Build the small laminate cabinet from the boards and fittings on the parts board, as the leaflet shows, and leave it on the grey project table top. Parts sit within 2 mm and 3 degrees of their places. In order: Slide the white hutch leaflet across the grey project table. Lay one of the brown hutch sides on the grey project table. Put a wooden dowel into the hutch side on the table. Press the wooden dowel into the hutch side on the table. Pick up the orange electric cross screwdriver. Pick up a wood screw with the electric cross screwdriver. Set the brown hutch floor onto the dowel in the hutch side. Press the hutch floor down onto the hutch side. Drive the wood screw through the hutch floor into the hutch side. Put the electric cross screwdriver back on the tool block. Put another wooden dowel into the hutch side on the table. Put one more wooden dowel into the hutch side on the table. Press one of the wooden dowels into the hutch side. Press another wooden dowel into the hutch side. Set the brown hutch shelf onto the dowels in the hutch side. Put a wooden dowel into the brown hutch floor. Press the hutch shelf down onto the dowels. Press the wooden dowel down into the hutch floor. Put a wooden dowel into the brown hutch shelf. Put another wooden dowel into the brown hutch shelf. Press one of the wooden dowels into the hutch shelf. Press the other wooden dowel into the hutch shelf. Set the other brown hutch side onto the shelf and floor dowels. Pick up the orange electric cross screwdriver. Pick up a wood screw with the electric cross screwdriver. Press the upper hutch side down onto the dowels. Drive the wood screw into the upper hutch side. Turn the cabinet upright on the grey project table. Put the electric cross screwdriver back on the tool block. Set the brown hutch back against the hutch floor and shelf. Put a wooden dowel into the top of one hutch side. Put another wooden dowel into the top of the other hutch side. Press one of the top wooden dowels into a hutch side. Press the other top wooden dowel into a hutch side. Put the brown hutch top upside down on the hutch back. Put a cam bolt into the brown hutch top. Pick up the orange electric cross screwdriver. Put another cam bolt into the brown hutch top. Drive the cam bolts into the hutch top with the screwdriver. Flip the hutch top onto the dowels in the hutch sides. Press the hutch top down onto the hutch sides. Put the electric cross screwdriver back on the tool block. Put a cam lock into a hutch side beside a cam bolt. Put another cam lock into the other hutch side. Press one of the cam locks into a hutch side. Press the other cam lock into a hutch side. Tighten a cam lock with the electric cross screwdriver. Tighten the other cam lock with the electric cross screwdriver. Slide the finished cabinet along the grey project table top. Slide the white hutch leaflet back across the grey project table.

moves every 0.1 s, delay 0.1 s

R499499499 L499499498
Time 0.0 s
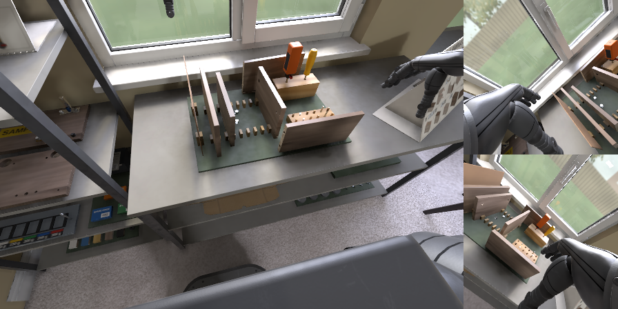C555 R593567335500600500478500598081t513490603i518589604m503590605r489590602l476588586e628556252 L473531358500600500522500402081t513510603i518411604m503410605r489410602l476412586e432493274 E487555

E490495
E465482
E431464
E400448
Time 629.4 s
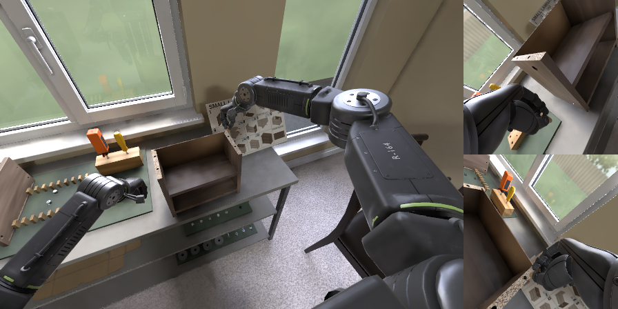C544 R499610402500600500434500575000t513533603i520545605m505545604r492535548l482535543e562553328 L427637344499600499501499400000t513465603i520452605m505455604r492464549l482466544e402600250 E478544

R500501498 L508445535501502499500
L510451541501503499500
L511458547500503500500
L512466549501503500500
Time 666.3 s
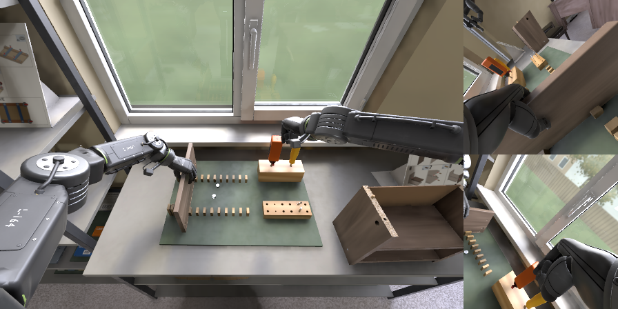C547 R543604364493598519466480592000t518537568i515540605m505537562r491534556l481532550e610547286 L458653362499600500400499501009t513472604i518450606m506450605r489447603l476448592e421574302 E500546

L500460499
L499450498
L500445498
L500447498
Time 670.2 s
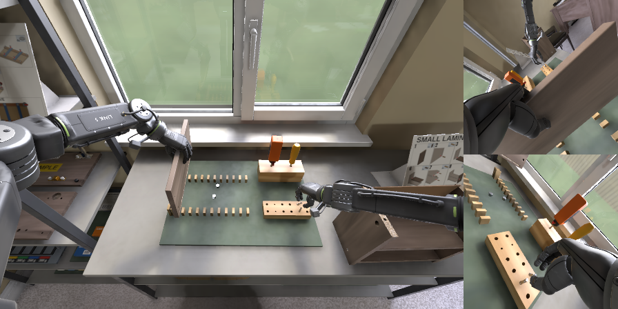C547 R566656340500600501466499594017t513526604i520554605m505555605r492534555l482533549e617568274 L458624362499600500400499501009t513471604i518450606m506449605r489447603l475448592e410555300 E500546

R501502498m500502501
hold
hold
hold
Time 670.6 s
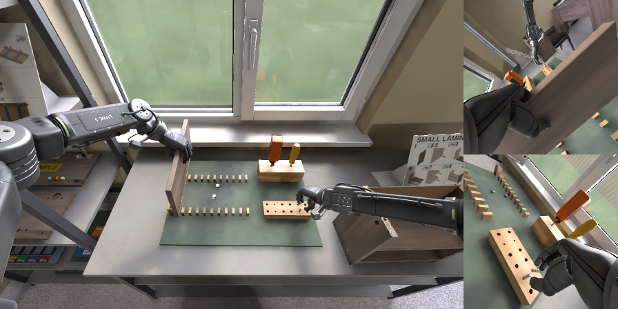C547 R566658339500600500466500594021t513523604i520556605m505556606r492534556l482533550e617569274 L458624362499600500400499501009t513471604i518450606m506449605r489447603l475448592e410555300 E500546

R500499498
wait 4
R500502499500497500500m500499499
R500504499500493500500t500505500i500498500m500496499r500500499l500500499
R499506499500490500500t500501501m500498500l500499500
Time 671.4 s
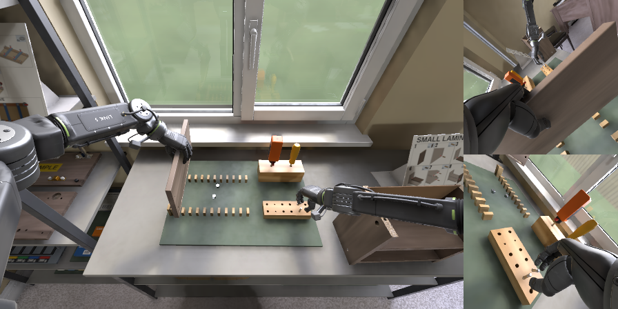C547 R567659339500600500464500593020t513523604i520556605m505555605r492534556l482533550e617569274 L458624362499600500400499501009t513471604i518450606m506449605r489447603l475448592e410555300 E500546

R499507499500489500500t500502500m500499500l500499500
R499508499500490500500t500506498i499496499m500497499r500501498l500500499
R500508499500492500500t500501500i500499500m500501500r500500501l500501500
R500510498500495500500t500498500m500501500r500500501
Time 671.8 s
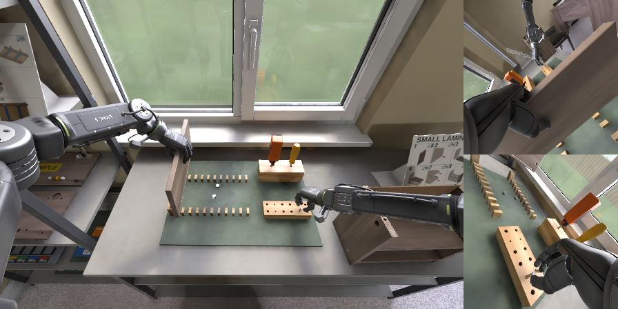C547 R566661339500600500453500588012t513528603i519552605m505552605r492534554l482533549e616568276 L458624362499600500400499501009t513471604i518450606m506449605r489447603l475448592e410555300 E500546

R500512498t500497501l500500501
R499513498i500501500
R500512499
R500508498
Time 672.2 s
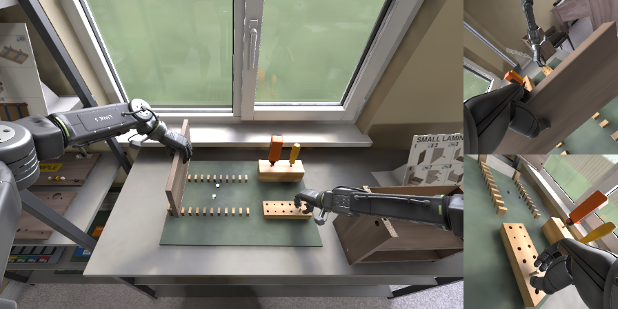C547 R566665339500600500450500587016t513525604i520553605m505554605r492534556l482533550e614570278 L458624362499600500400499501009t513471604i518450606m506449605r489447603l475448592e410555300 E500546

hold
hold
R499500499
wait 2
Rt500505500i500496500m500496500
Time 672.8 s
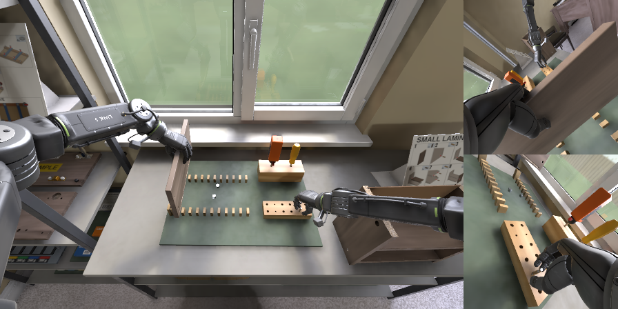C547 R566667339500600500451500587016t513525604i520554605m505554605r492534556l482533550e614572278 L458624362499600500400499501009t513471604i518450606m506449605r489447603l475448592e410555300 E500546

R500499498
Rt500505500i500496500m500496500
Rt500501500i500499500m500499500
Rt500504499i500498500m500498500r500500498l500500499
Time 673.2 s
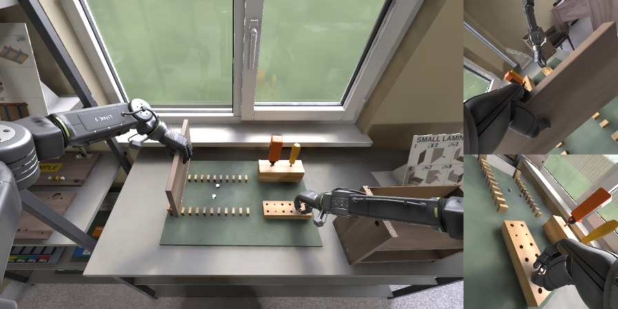C547 R566667339500600500451500587007t513530604i520550605m505549605r492534556l482533550e614572278 L458624362499600500400499501009t513471604i518450606m506449605r489447603l475448592e410555300 E500546

Rt500501500i500501500m500501500r499500500l501500500
Rt500504499i500498500m500499500r500500499l500500499
Rt500500501m500498500r500500501l500500501
Rt500502499r501500500l500500499
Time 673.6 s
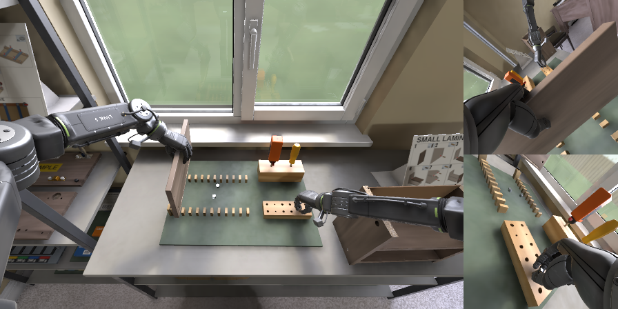C547 R566667339500600500451500587003t513533604i520549605m505549605r492534555l482533550e614572278 L458624362499600500400499501009t513471604i518450606m506449605r489447603l475448592e410555300 E500546

Rt500499500r500500501l500500501
Rt500503499i500498499r500500499l501500500
Rt500503499m500499499r500500498l500500498
hold
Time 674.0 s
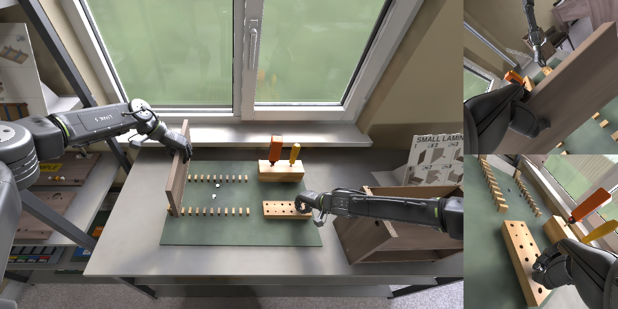C547 R566667339500600500451500587001t513533604i520547605m505547605r492534555l482533550e614572278 L458624362499600500400499501009t513471604i518450606m506449605r489447603l475448592e410555300 E500546

Rr500500498l500500498
Rt500500501
Rt500501500
Rt500501500
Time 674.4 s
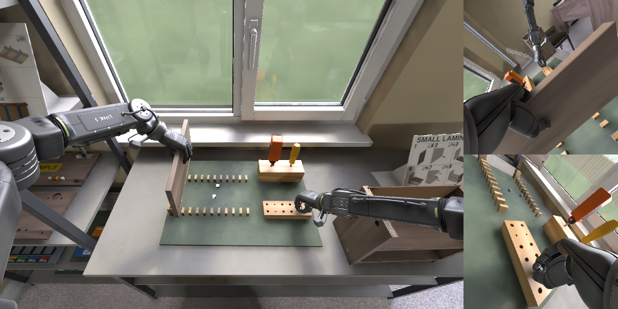C547 R566667339500600500451500587000t513534604i520546605m505547604r492534553l482533547e614572278 L458624362499600500400499501009t513471604i518450606m506449605r489447603l475448592e410555300 E500546

Rt499500500
Rt499500500
hold
hold
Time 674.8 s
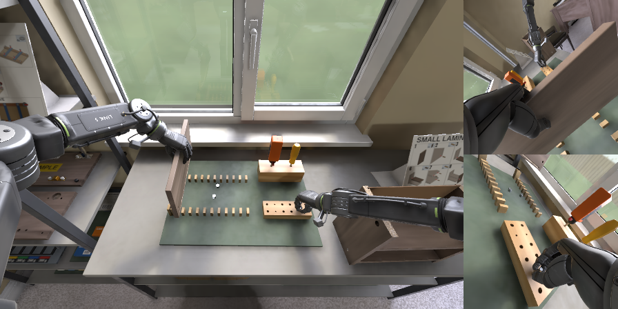C547 R566667339500600500451500587001t512533604i520546604m505547604r492534552l482533547e614572278 L458624362499600500400499501009t513471604i518450606m506449605r489447603l475448592e410555300 E500546

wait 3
R500495499
R500492499
R500488499e500489505
R500487499
